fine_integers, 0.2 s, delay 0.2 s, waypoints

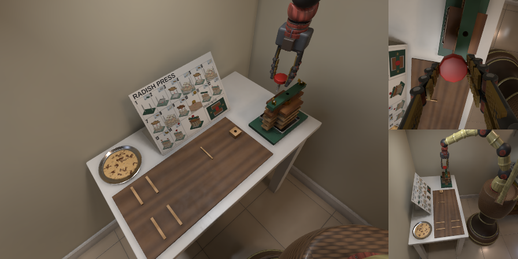R 682 53 289, 0 1 -100, -63 -78 -1, 47. Camera 47 335 801, 62 6 -78, -1 -100 -8
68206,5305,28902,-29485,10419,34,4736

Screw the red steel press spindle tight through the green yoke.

69745,-4,27092,-31033,4058,-125,3880
